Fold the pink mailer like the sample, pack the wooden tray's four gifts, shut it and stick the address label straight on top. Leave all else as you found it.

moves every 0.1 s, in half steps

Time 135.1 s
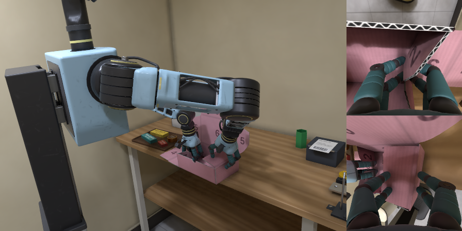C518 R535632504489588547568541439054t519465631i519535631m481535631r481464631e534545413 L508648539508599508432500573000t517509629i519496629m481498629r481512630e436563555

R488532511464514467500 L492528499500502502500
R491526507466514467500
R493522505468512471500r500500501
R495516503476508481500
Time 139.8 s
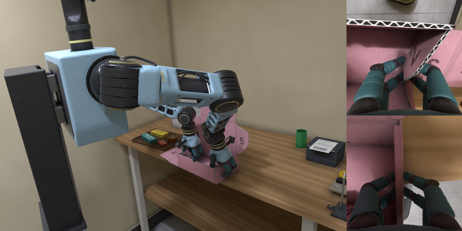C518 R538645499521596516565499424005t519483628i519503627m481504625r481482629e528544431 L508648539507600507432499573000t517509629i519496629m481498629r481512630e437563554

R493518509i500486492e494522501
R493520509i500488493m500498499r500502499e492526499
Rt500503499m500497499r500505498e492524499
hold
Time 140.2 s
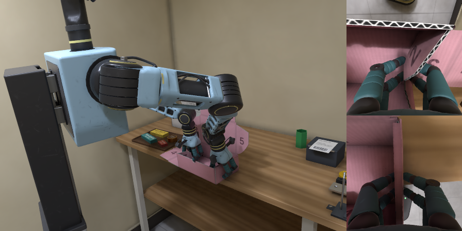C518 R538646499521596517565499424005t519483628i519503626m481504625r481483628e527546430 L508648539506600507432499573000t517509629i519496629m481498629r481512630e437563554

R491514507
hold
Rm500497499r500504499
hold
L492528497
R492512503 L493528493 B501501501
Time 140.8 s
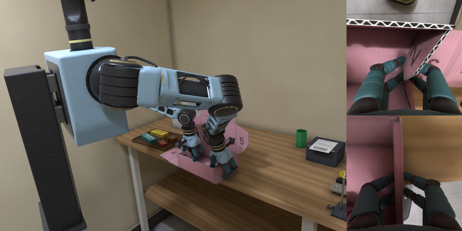C518 R538647499521596517565499424005t519483628i519504626m481505625r481483628e527547430 L508648539507600507432499573000t517509629i519496629m481498629r481512630e437563554

R492512497 L495528489 B502502502
R493512491498500502500 L496528483500502498500 B504503503
R492512485 L497528479 B505504505
R493512479498502502500 L498528473500504498500 B506506506
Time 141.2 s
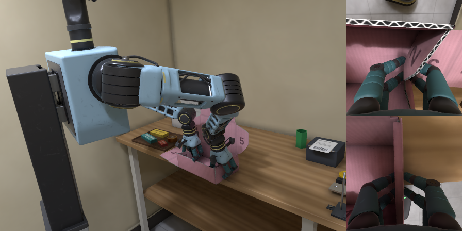C518 R538647499521596516565499424005t519483628i519504626m481505625r481483628e529546431 L508648540506600507432499573000t517509629i519496629m481498629r481512630e437563555

R494512473500502502500 L500528470 B506507507
R494512469500502502500i500487494 L501528466501504496500 B507508508
R493512465498502502500 L499528462501506496500 B508508510
R493512461498504502500 L500528456 B509509510
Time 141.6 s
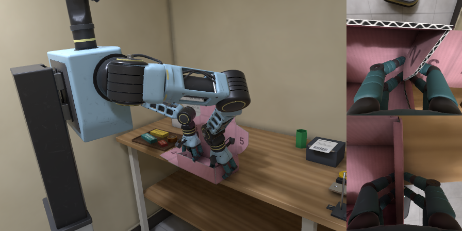C518 R538647499521596517565499424005t519483628i519504627m481505625r481483628e533545433 L508648540507600506432500573000t517509629i519496629m481498629r481512630e437564558

R492512457 L500528454502506498500 B510510511
R492512453498504502500 L501528450502506498500 B511511512
R493512449498504502500 L503528448502506498500 B511511513
R493512447498504502500 L503528446502506498500 B512512513
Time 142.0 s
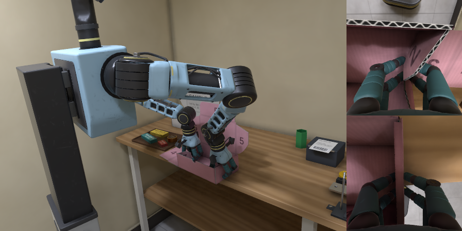C518 R538647499521596517565499424005t519483628i519504627m481505625r481484627e538543436 L508648540507600507431500573000t517509629i519496629m481498629r481512630e438565562

R493512445500504502500 L504528444502508498500 B512512513
R494512443500504502500 L504528444502508498500 B512512513
R494510443498506502500 L504528444500508498500 B512512513
R494510443498506502500e510494459 L504528442502508498500 B512513513
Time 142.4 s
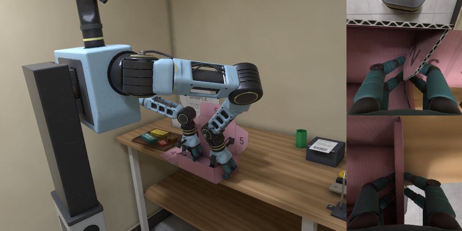C518 R538647500521596517565499424005t519484628i519505627m481506625r481484627e542542438 L508648540507600506432500573000t517509629i519496629m481498629r481512630e438567566

R494510443498506502500 L504528444502508498500e524514473 B512512513
R493510445 L504528444502506498500 B512512513
R493510445498504502500 L503528446502506498500 B511511513
R493510447498504502500 L503528448502506498500 B511511512
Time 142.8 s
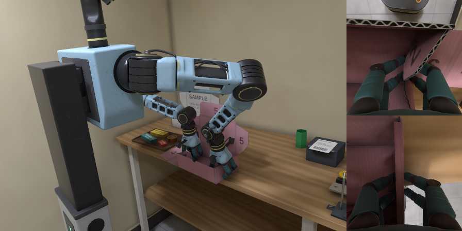C518 R538647500521596517565499424005t519484628i519505627m481506626r481484627e546540441 L508648540506600507431500573000t517509629i519496629m481498629r481512630e440568570

R493510451498504502500 L501528452502508498500 B510511511
R492510453500504502500 L500528454 B510510510
R492510457 L500528458502506498500 B509509510
R491510460500502502500 L499528460 B508508509
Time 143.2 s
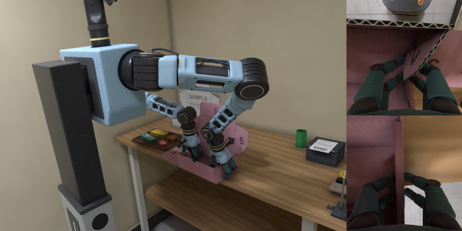C518 R538647500521596517565499424005t519484628i519505627m481506625r481484627e548540442 L508648540506600507432499573000t517509629i519496629m481498629r481512630e441569572

R492510467498502502500 L499528464503506496500 B507507508
R492510471498502502500 L498528469 B506506507
R491510475 L498528473 B505505506
R493510481500500502500e499500490 L497528477500502498500 B504504504
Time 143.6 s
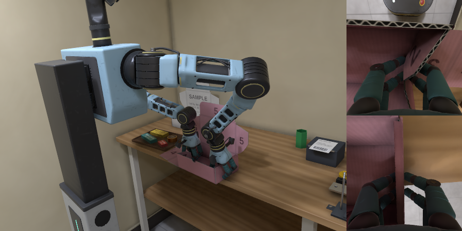C518 R538647500521596517565499424005t519484628i519505627m481506625r481484627e549539443 L508648540507600507432500573000t517509629i519496629m481498629r481512630e441570573

R492510487500500502500 L494528483502502498500 B503503503
R491510493 L494528487
hold
hold
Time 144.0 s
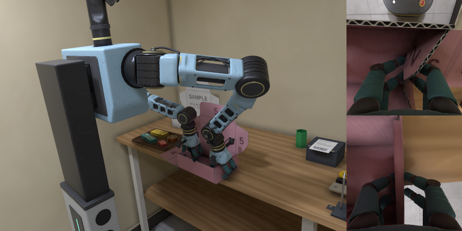C518 R538647499521596517565499424005t519484628i519504627m481506625r481484627e550539443 L508648540506600507432499573000t517509629i519496629m481498629r481512630e442570573

R492506501i500487494
R492500501t500501500i500494498m500498500r500501500 L493538495
R492488499t500499500i500501500m500501500r500499500e500498488 L493546495
R492462501t500498500i500502500m500502500r500498500e498494469 L493548495
R500502502500500500500t500496500i500503500m500504500r500496500e500502502 L500500500500500500500
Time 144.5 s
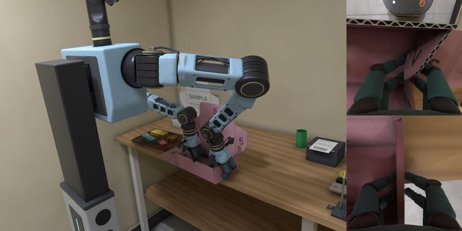C518 R537645499521596517565499424009t519482628i519508628m481508626r481483628e549539441 L508648539506600507432499574000t517509628i519497628m481498629r481512630e442570572

Rt500492501i500515501m500514502r500492501
R506522501t500493502i500520501m500517503r500493502
Rt500494502i500517502m500515503r500494502
Rt500497502m500509503r500496502
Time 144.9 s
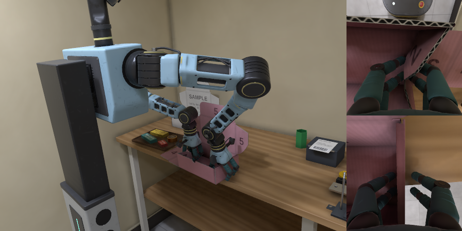C518 R538647499521596517565499424034t519475630i519524630m481522629r481475629e549539442 L508648539505600506432499574000t517509629i519496629m481498629r481512630e442570573

R496498497t500498501m500505502
R496492499i500501501r500498501 L496502499500498498500
R498482500i500501501e500496488 L496502497500496498500
R498456502t500499500m500501500e497494463 L494502497500494498500
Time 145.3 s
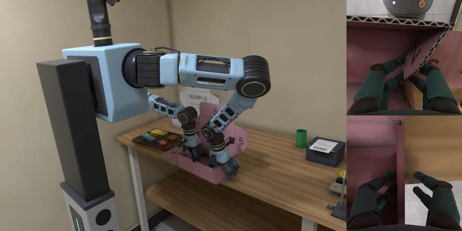C518 R538645499521596517565499424039t519473631i519528631m481527631r481473631e550538441 L508648539505600506432499573000t517509629i519496629m481498629r481512630e442570573

R496430501e494492443 L495502495500494498500
R498398498e488484424 L493502495500494498500
R498382500 L493502495500494500500
R489404523500498500500 L494506497
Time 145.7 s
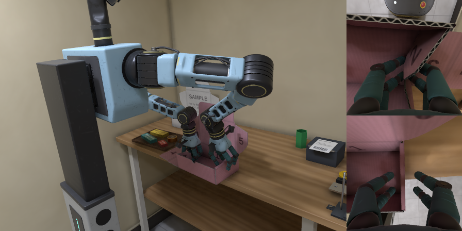C518 R538631499521596517565499424040t519472631i519528631m481528631r481473631e548536430 L507648539505600507429499571000t517509629i519496629m481498629r481511630e441571573

R475444549500494500500 L496510499
R472492557500494502500 L498514502
R477522547500494502500 L498516502
R489538523
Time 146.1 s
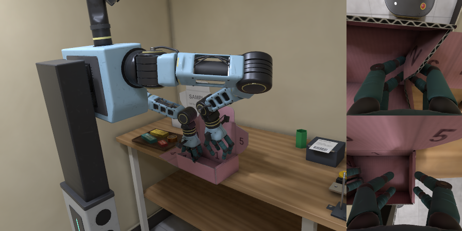C518 R534626507520597517567500426040t519472631i519528631m481528631r481473631e549535436 L507648539505600506429499570000t517509629i519496629m481498629r481511630e442571572

R495542505
R500530498
Rm500501501
hold
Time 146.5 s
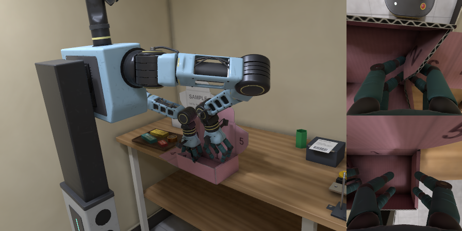C518 R534630507520597517568499427040t519472631i519528631m481526629r481473631e549537439 L507648539505600506429499570000t517509629i519496629m481498629r481511630e442571572

Rm500503503 L498516500
hold
Rm500504503
Rm500504504 L500500500500500500500
Rm500505504
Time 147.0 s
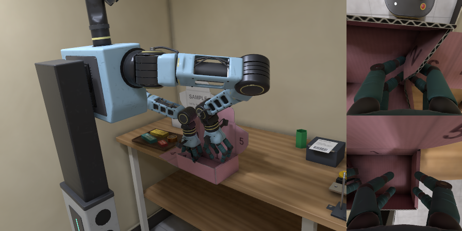C518 R534630507520597516568498427040t519472631i519528631m481526629r481473631e550537439 L507648539504600506429499570000t517509629i519496629m481498629r481511630e442571572

hold
hold
Rm500506504 L500500500500500500500
hold
